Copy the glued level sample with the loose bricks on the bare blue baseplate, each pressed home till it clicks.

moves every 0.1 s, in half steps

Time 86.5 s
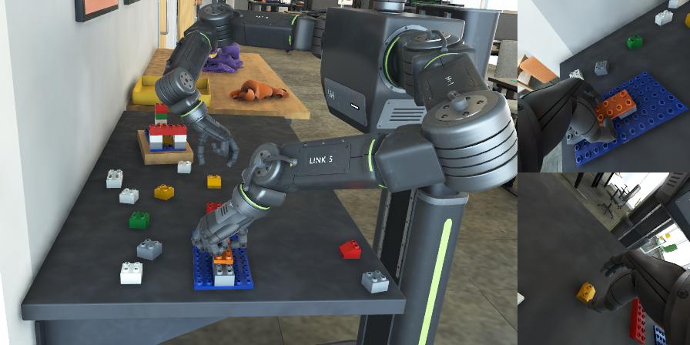C521 R481600536500600500599500512052t513507605i520571605m505572605r491534555l481534549e475526595 L491609445508596528598488516016t514482590i515442591m505462555r491464549l482465544e565538390

L500506500t499491498i501511497
L500504500t500490497i502511496
L500502500t500497499i501504499
Lt500501499i500499500
L501502502i500498500
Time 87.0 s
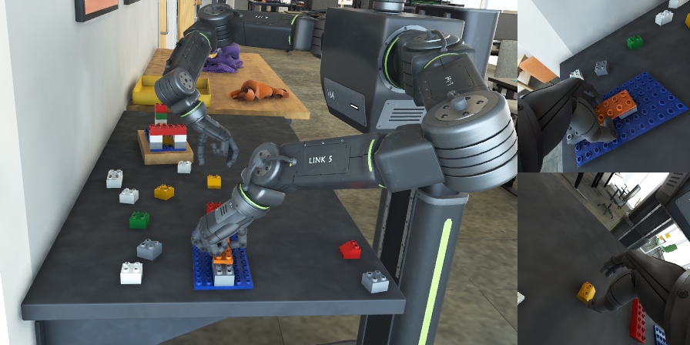C521 R481600536500600500599500512052t513507605i520571605m505572605r491534555l481534549e475526595 L491609445508596528598487516017t515482590i515442591m505462555r491464549l482465544e565538390

L501498502498500501500t499503500i499498500
L502482504486500504500t499503500i499497500
L503464505473500508500t499506501i499493500m500500501r500500501l500500501
L504452509457500511500t498506500i499492500m500501504r500500502l500500502
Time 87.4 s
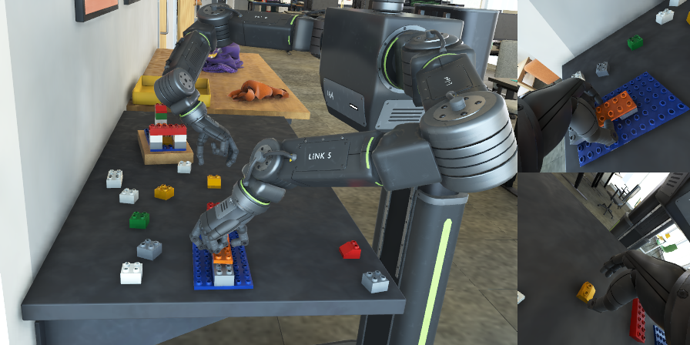C521 R480600536500600500599500512052t513507605i520571605m505572605r491534555l481534549e475526595 L491607445506597523598490516022t514485590i514438591m505462555r491464549l481465544e565537390

L504452509451500514500t499504500m500500505r500502505l501502504
L502466508463500511500t499501500m500500505r500501504
Lm500500504r500501504l500501502
L501494502l500500501
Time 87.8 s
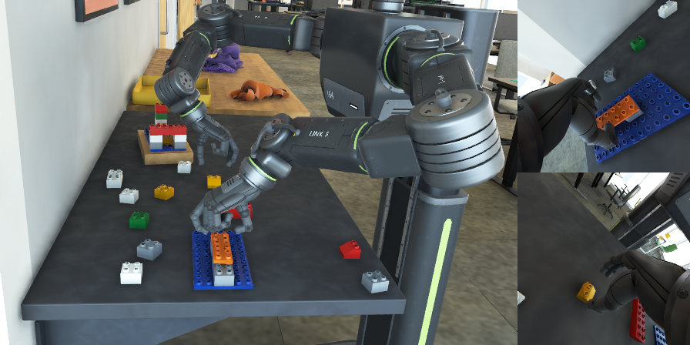C521 R480600536500600500599500512052t513507605i520571605m505572605r491534555l481534549e475526595 L491601445500600501598500518028t513489590i513432591m505463561r492466553l482467548e560537391

Ll500500502
Lr500500501
hold
Lt500501501i500499502m500500501
Lt501504506i500494508m500500510
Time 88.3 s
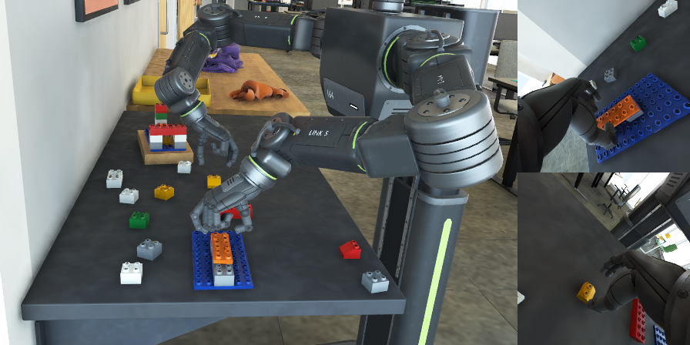C521 R481600536500600500599500512052t513507605i520571605m505572605r491534555l481534549e475526595 L491601445500600500598500518029t513489591i513432592m505463563r492466555l482467550e560537391

Lt503511512i502487513m499489529
Lt500517512i504483511m499469539
Lt501518507i506486505m500451532
Lt499511502i505493501m501461517
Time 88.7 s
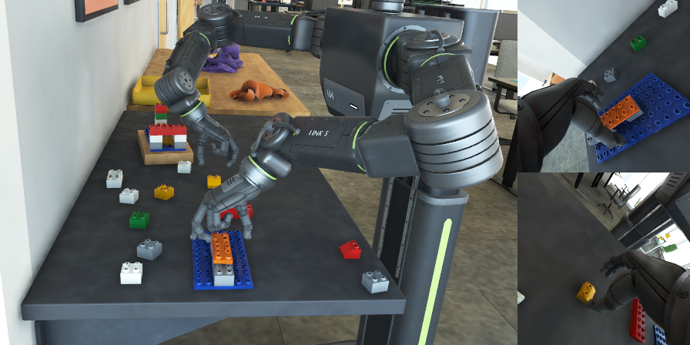C521 R481600536500600500599500512052t513507605i520571605m505572605r491534555l481534549e475526595 L491601445500600500598500518074t514507604i518413604m504428605r492466555l482467550e560537391

Lt499505500i503497500m501475503
Lt499502500m501489500
Lt499501500m501494499
L505498496t499491501i500507501m500505499
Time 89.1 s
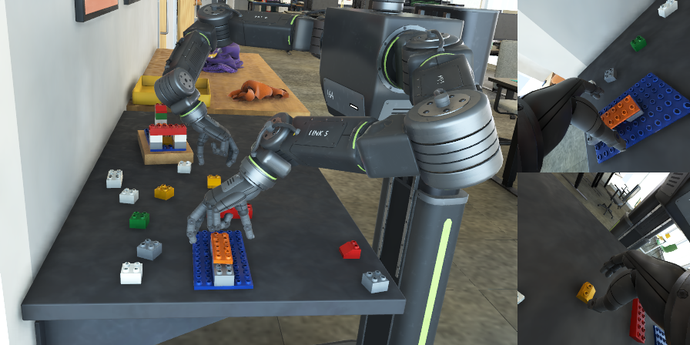C521 R481600536500600500599500512052t513507605i520571605m505572605r491534555l481534549e475526595 L491601445500600500598500518080t513510603i520411604m505411606r492466555l482467550e560537391

L510498489498502501500t500489501i500512501m500511499
L516498482t500487501i500512501m500512500
L520500477500504500500i500511500m500512501
L521500475i500511500m500512500
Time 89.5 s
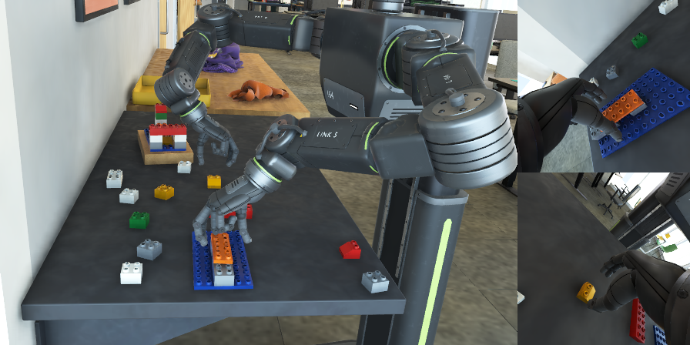C521 R481600536500600500599500512052t513507605i520571605m505572605r491534555l481534549e475526595 L493601442500600500599500516058t513496607i519426606m505426606r492466555l482467550e564537390

L521500475500504500500t500497499i500511500m500512500
L519502476t500498498i500511500m500512500
L517508479t500493499i500511500m500511500
L513512485500502500500t500490500i500506500m500505500
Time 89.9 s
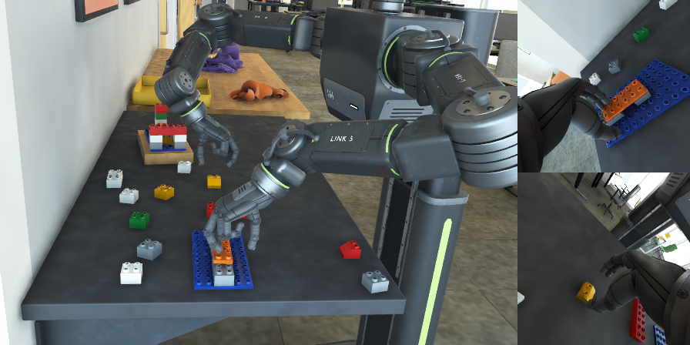C521 R481600536500600500599500512052t513507605i520571605m505572605r491534555l481534549e475526595 L496602438500600500599500515039t513492605i520440606m505440605r492466555l482467550e570536390

L507514492t500489500i500505500m500504500
L504516498i500501500m500501500e494498501
L500518500t500491498i500507498m500506498r500500499l500500499
L501520502t502477493i499512496m500511495r500500498l501500498
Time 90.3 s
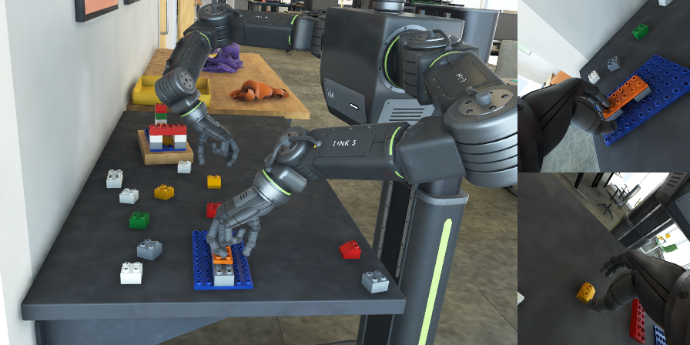C521 R481600536500600500599500512052t513507605i520571605m505572605r491534555l481534549e475526595 L497604437499600500599501514022t513480604i519445605m505445604r492466555l482467550e571535389

L503526501t501483495i499512497m500511497
L504524500t501493498i499507499m500507499r500500498l501500498
L504520500t499511504i501489503m500490505r500500502l500500501
L507510501i502484504m500485506r500500502
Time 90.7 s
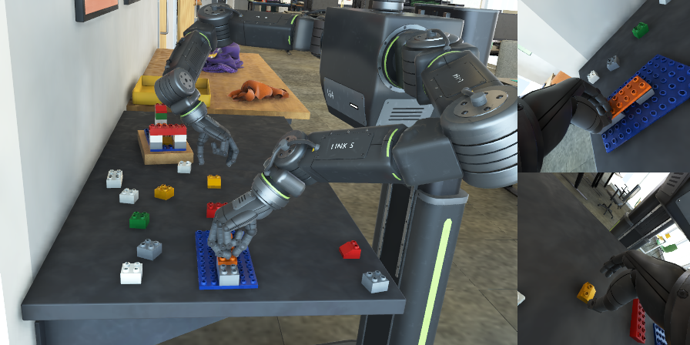C521 R481600537500600500599500512052t513507605i520571605m505572605r491534555l481534549e475526595 L496605437499600500599501514004t514470602i518454602m505453600r492466554l482467548e570536390

L507494501t498513505i502481505m501483507
L503480505t499506502i502481504m501483507l500500501
L496472515t500502500i502484502m501485505
L494472538i501491500m500491502
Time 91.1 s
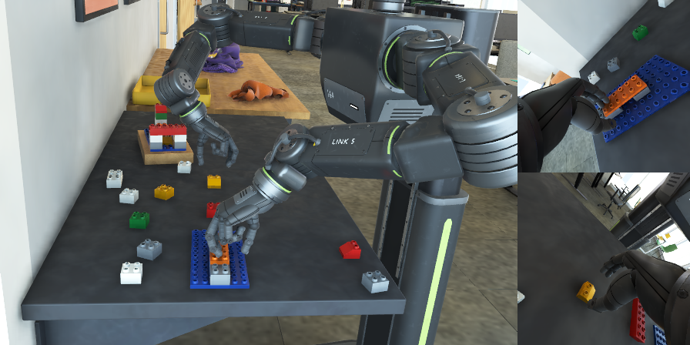C521 R480600536500600500599500512052t513507605i520571605m505572605r491534555l481534549e475526595 L496603438500600500599500514032t513479605i521434606m506435608r492466555l482467550e571535390

L493480570i500503500m500503499
L491492586i499508500m500508498
L492506577i499509499
L492516554m500505498
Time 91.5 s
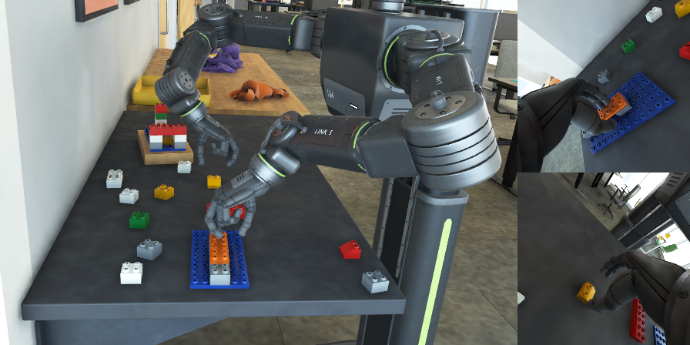C521 R481600536500600500599500512052t513507605i520571605m505572605r491534555l481534549e475526595 L495602451500600500599500514026t513479604i520441606m506441606r492466555l482467550e560538391

L498520529e465512510
L501518513
L503518503
L503520501
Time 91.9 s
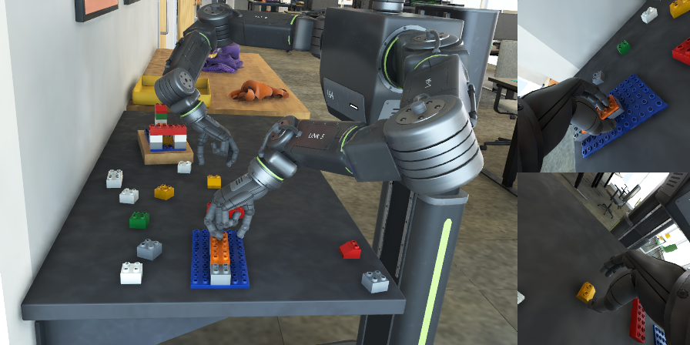C521 R481600536500600500599500512052t513507605i520571605m505572605r491534555l481534549e475526595 L494604453499600500599501514024t513479604i520443605m506443604r492466555l482467550e555540393

L503524501m500500501
L503526501
Li500499501m499499502
L504514500
